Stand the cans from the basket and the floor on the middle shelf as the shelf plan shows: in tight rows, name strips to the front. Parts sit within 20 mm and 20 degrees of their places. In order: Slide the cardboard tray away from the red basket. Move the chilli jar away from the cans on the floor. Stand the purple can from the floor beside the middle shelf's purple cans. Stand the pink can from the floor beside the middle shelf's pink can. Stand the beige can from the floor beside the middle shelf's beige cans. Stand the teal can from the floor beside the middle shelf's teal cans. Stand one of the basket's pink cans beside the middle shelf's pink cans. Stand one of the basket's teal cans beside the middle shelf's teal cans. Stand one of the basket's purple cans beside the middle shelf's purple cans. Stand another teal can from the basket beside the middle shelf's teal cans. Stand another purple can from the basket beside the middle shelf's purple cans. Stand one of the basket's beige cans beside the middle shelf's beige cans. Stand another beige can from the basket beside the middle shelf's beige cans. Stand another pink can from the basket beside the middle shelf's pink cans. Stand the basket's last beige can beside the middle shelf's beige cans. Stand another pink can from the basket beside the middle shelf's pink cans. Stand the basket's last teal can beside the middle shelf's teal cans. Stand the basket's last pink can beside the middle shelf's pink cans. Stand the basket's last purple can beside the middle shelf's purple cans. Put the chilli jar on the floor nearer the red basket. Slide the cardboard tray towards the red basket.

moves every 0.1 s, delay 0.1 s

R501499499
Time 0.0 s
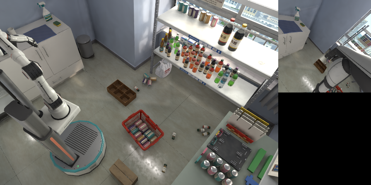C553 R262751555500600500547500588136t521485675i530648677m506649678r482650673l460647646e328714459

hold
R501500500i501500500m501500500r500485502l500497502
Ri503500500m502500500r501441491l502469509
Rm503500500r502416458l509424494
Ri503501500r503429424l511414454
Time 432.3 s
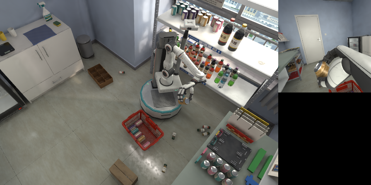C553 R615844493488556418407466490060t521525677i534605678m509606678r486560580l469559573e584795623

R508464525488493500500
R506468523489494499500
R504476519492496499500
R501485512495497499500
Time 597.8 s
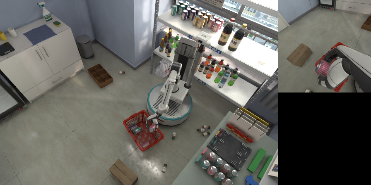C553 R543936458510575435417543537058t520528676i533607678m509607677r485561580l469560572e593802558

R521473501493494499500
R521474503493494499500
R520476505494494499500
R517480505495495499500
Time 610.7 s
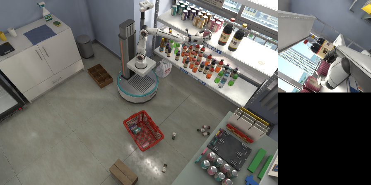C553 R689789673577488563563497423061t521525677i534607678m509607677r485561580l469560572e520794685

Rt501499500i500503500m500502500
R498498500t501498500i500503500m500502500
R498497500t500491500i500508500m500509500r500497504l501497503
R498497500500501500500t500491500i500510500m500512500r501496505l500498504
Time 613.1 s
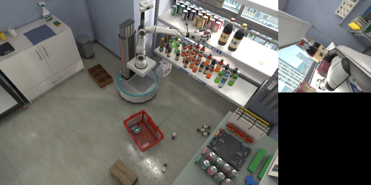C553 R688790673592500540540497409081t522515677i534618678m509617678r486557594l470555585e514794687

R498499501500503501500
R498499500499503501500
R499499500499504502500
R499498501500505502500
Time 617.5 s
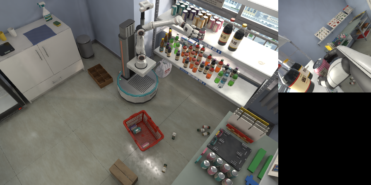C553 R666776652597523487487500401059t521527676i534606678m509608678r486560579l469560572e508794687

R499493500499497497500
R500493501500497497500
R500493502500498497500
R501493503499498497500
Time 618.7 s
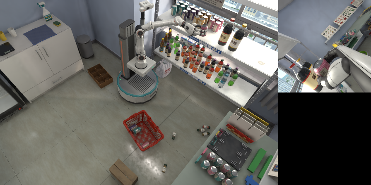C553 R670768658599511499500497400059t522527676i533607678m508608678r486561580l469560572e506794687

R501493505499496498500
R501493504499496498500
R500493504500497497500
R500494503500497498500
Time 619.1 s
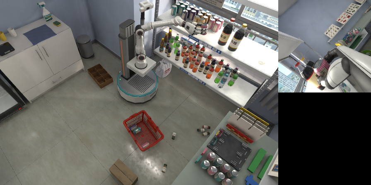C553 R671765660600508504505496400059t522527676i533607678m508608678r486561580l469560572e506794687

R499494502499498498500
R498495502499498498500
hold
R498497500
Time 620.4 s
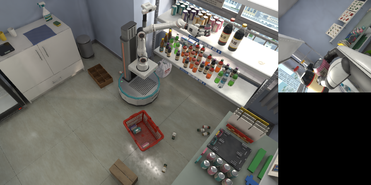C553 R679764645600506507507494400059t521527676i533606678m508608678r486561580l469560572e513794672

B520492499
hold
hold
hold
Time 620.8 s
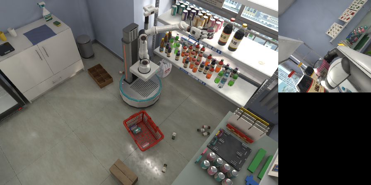C553 R681764641600506507507494400059t521527676i533606678m508608678r486561580l469560572e515794667

R500499498500500500500
hold
hold
R498499500
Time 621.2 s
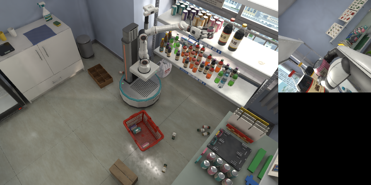C553 R681764640600506507507494400059t521527676i533606678m508608678r486561580l469560572e515794667

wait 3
R503494501499498498500
R508488504498495497500
R512483506497492496500
R514479507496490494500
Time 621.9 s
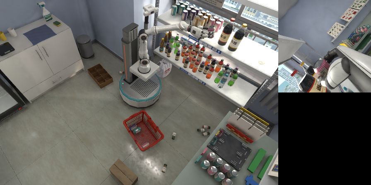C553 R684761642599503512512492401059t521527676i533606678m508608678r486561580l469560572e518794667

R514478508496489493500
R513480508495489494500
R511481508494488495500
R509483508494488495500
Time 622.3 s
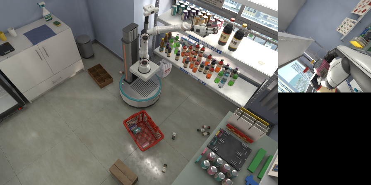C553 R691752647596497528527483405059t521527676i533606678m508608678r486561580l469560572e523794667

R507485507494488496500
R505486507494488496500
R503488507493488497500
R501490507493488498500
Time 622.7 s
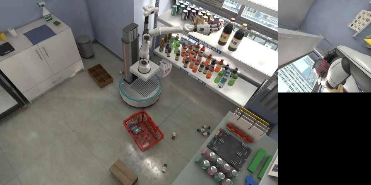C553 R694747651589496546543471414059t521527676i533606678m508608678r486561580l469560572e527794666

R499494506493487499500
R498497506493487500500
R496500504493488500500
R494503504494487501500
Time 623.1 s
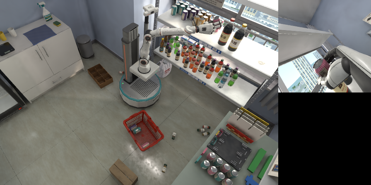C553 R694746656578502562558462428059t521527676i533606678m508608678r486561580l469560572e532795664

R492505502494487502500
R490508501494487502500
R488509500494487503500t502531493i499484497m500486496
R487511499494487504500
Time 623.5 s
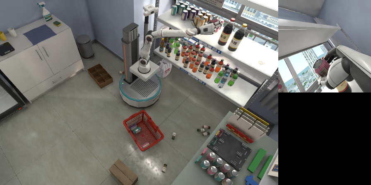C553 R691750658565511575572458444059t521527676i533606678m508608677r486561580l469560572e536795661

R484512497495488505500
R483514496496488505500
R481514495496487506500
R480515493496487507500
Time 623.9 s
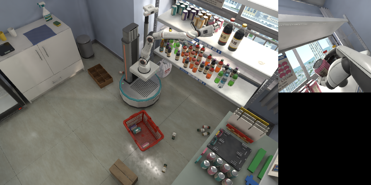C553 R684757657549521584583461461059t520527676i534606678m509608677r486561580l469560572e540796658

R479513492497488507500
R478513492498488507500
R477513491499489508500
R478511490500489508500
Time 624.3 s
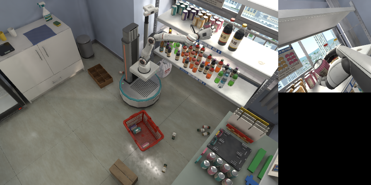C553 R674764654532529590592469477059t520527676i534606678m509608677r486561580l469560572e542798654

R478510491501489508500
R480509491501490509500
R481507492501491509500
R483506493501491508500t504531493
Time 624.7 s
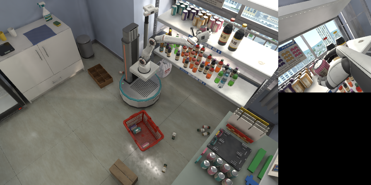C553 R665769651516530594598482489059t520527676i534606678m509608677r486561580l469560572e546799649

R486505495502492508500
R490505496502493507500
R495504500502493507500
R500504504502494506500
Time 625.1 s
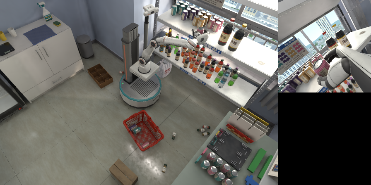C553 R659772649503528596600494498059t520527676i534606678m509608677r486561580l469560572e550802645

R506504509502495505500
R512503514501496504500
R520503520500498503500
R525503526
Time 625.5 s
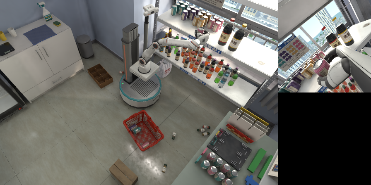C553 R663774653495526596600502505059t521527676i534606678m509608677r486561580l469560572e557805643

R528502530
R529502531501500500500
R528504530
R528507530
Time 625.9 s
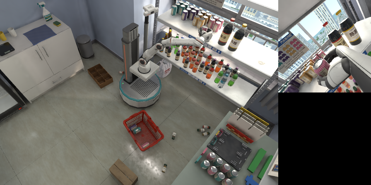C553 R676776666493526596600503507059t521527676i534606678m509608677r486561580l469560572e566809645

R528509530t505531493
R526510528
R520508521
R513505514
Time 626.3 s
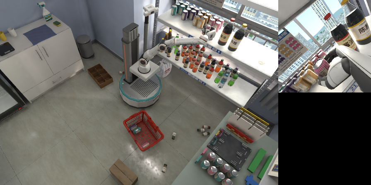C553 R688781679493526596600503507059t521527676i534606678m509608677r486561580l469560572e573813648

R506501506
hold
hold
hold
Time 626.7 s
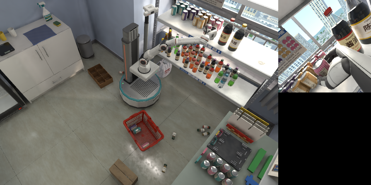C553 R691783682493526596600503506059t521527676i534606678m509608677r486561580l469560572e574813648

hold
hold
R505500504500502499500
R512502509500504499500
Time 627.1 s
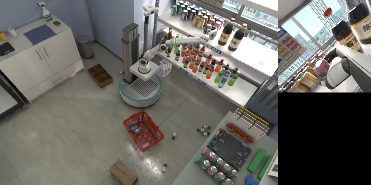C553 R692783682495526597600502505059t522527676i534606678m509608677r486561580l469560572e574813649

R518505514499506498500
R521506515499507498500
R522505517500508498500
R523505516500508497500
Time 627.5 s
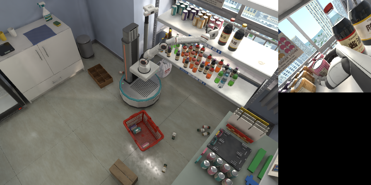C553 R702786689504527596600500496059t522527676i534606678m509608677r486561580l469560572e574813653

R519504514500507497500
R515503511501506498500
R512503508500505499500
R509504507500504499500
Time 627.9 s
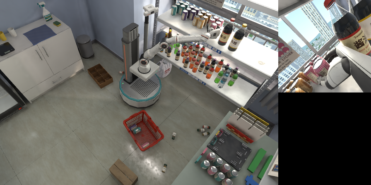C553 R711788694512527596599497488059t522527676i534606678m509608677r486561580l469560572e575813656

R505505505
R501505503
R500505501
R499504501
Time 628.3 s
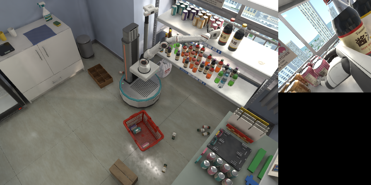C553 R713791695514526595599496486059t522527676i534606678m509608677r486561580l469560572e574812657

R499502501
hold
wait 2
R498499499
R498501499
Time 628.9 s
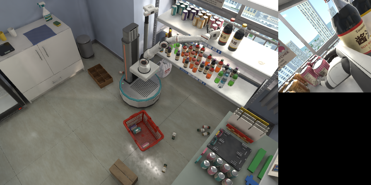C553 R713792696515526595599496486059t522527676i534606678m509608677r486561580l469560572e574811657

R498503499
R498498500
R499497500t501531492
hold
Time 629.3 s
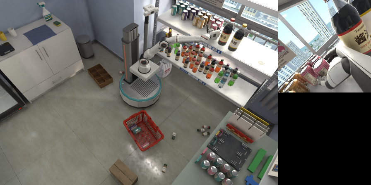C553 R713792696515526595599496486059t523527676i534606678m509607677r486561580l469560572e574811657

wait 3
Rt501524495i499488498m499489497
R499497500t500508499i500496500m500496499
Rt500499500i500501500m500501500
R498499500t501499500
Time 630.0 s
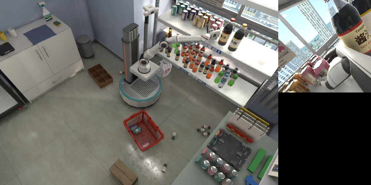C553 R713792696515526595599496486060t522526676i534607678m508608677r486561580l469560572e574812657

R498498500t501499500i500502500m500502500
R498497498t501498500i500502500m500502500
R497498492t500494500i500506500m500506500r500499502l500499502
R496498485t499494500i500506500m500506500r500500505
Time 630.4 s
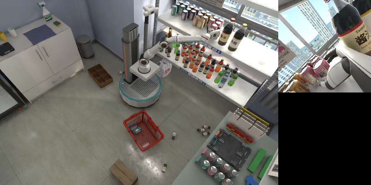C553 R713792695515526595599496486066t523523676i534610678m509611677r486561580l469560572e574812656

R494497479t499496500m500503500r500498505l501497507
R492495475i500501500r500497509l502496506
R486487472l501498507
R480480469m500500501r500499507l501499505
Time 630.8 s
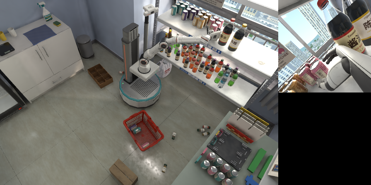C553 R711790686515526595599496486075t522518676i534615678m509614677r486558588l470555579e572811653

R473475467r500500503l500501504
R468475465r500500503l501500503
R463477464
R461482464
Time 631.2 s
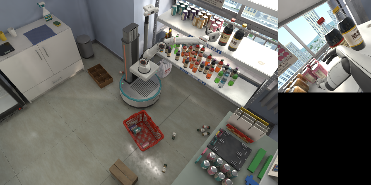C553 R699780671516526595599496485075t522518676i534615678m509615678r486557593l470556584e565808649

R461487463
R461492462t500498500i500501500m500502500
R463495465
R466497467500499501500
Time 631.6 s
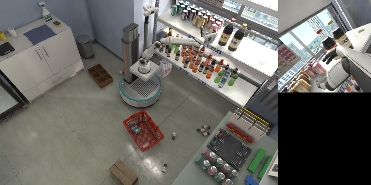C553 R683776655516526595599496484076t522518676i534615678m509615678r486557594l470555585e555803646

R472501470500500502500i500501500
R477505472501501503500
R483509474501501505500
R486512476502502506500
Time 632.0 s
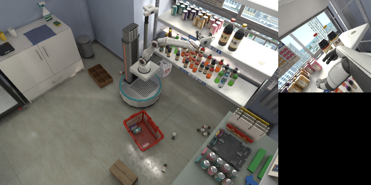C553 R672777642518525595598500482078t522517676i534616678m509616678r486557594l470555585e550802645

R490516477502503507500
R492518477502504508500
R495521478503505509500
R496522479503506510500
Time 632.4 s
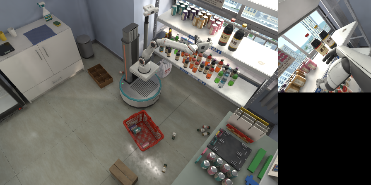C553 R668785632521523595596511476078t522517676i534616678m509616678r486557594l470555585e548801644

R497524479503506510500
R497525479503506510500
R498527480503506510500
R498527482503506510500
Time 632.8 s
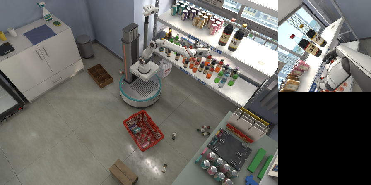C553 R668796623527521594591528468078t522517676i534616678m509616678r486557594l470555585e547801642

R497528481503507511500
R497529481503507511500
R497530482503507511500
R497531483503507511500
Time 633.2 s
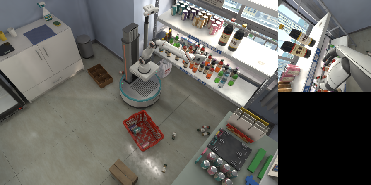C553 R667809614533520592581544461078t522517676i534616678m509616678r486557594l470555585e546801641

R496532483503508511500
R496532483502508511500
R495532484502507511500
R494533484503508511500
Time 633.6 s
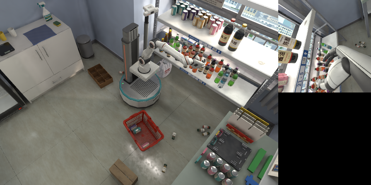C553 R667823606541522589568558455078t522517676i534616678m509616678r486557594l470555585e546802641

R493533484503508511500
R492533485502508511500
R492533485502508511500
R491534486502508511500
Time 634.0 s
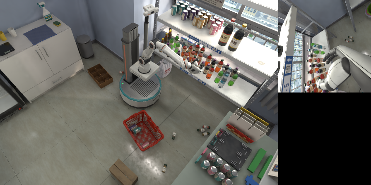C553 R664839598548524584551571451078t522517676i534616678m509616678r486557594l470555585e545802640

R489534486503508511500
R488534486503508511500
R487533487502508511500
R486534488501508511500
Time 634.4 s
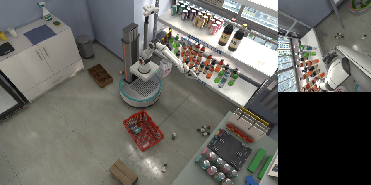C553 R660855592554528579532580450078t522517676i534616678m509616678r486557594l470555585e545802638

R484533489501508510500
R483533488502508511500
R482532488502508511500
R481532489501508510500
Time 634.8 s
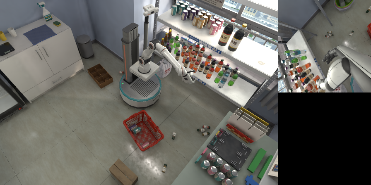C553 R653870586558535573512586450078t522517676i534616678m509616678r486557594l470555585e545802637

R480531491501508510500
R479529492502508510500
R478528492502507510500
R478525493501506509500
